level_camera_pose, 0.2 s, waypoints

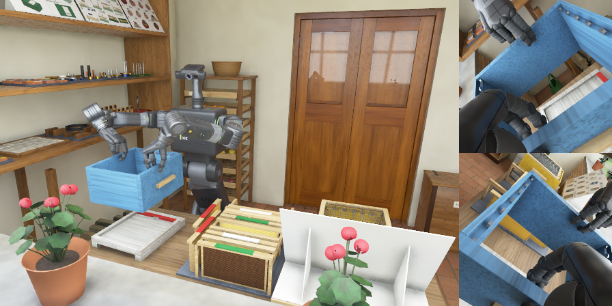R -482 422 1387, 1 100 0, 92 -1 -39, 12, tips 17 32 124, 26 59 125, 10 59 125, -10 43 56, -22 42 51. L -284 421 1237, 0 100 0, 92 0 -39, 11, tips 16 -32 124, 30 -58 125, 3 -59 125, -10 -43 56, -22 -42 51. Base. Camera 785, 0 27 96, 100 -1 0
R380606597501600500592499461012t500500500i500500500m500500500r500500500l500500500 L429605559500600500592500461011t500500500i500500500m500500500r500500500l500500500 B500500500

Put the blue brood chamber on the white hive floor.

R379605597500600500592500461000t506539479i494481491m495482490r500499500 L430605559501600500592500461000t501461480i490523489m502518491r500501500l501501501 B501486500
